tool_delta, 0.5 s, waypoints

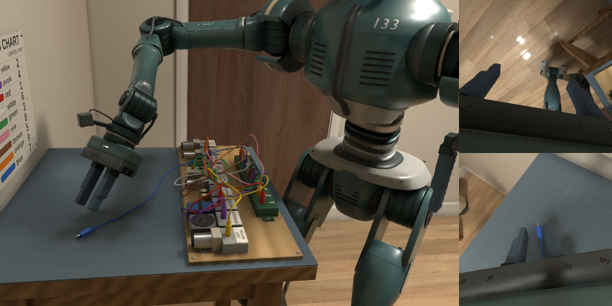R -248 374 644, -36 77 -53, -82 1 57, 26. L 309 216 373, 0 100 0, -72 0 69, 110. Base. Camera 444, 2 37 93, 100 -5 0

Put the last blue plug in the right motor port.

R496501508500501500500 L500500500 B500500500
